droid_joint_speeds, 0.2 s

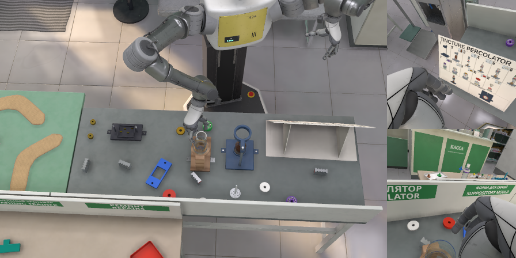R joints 114 67 -127 134 -129 71 -20, 509 -286 1047, 27 19 -94, 57 -82 0, 44, tips 12 9 132, 16 93 133, 7 47 80, -11 44 71. L joints 98 101 -62 130 -63 96 -80, 339 260 1293, -26 -42 -87, -67 -56 48, 104, tips 9 10 133, 25 -112 135, 6 -113 135, -11 -113 131. Torso joints 795. Base. Camera 1358 -465 2812, -45 8 -89, 22 97 -2

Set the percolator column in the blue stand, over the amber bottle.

[-0.26, 0.21, 0.21, -0.10, -0.08, 0.01, -0.26, 0.57, 0.000, 0.000, 0.000, 0.000, 0.000, 0.000, 0.000, 0.000, 0.000, 0.000, 0.000, 0.000, -0.01, 0.01, 0.00, 0.00, 0.00, -0.01, -0.01, 0.00, 0.000, 0.000, 0.000, 0.000, 0.000, 0.000, 0.000, 0.000, 0.000, 0.000, 0.000, 0.000, 0.002, 0.000, 0.000, 0.00]
